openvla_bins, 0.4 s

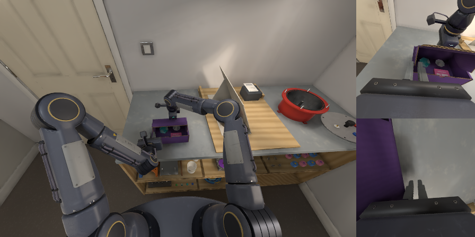R -37 -10 900, -2 44 90, -7 -90 44, 11. L -141 88 719, -8 -39 92, 99 -12 4, 11. Base. Head -4 48. Camera 718, 0 -67 -74

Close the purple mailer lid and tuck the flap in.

128 128 128 128 128 128 25 138 114 79 73 129 135 25 128 128 128 128 128
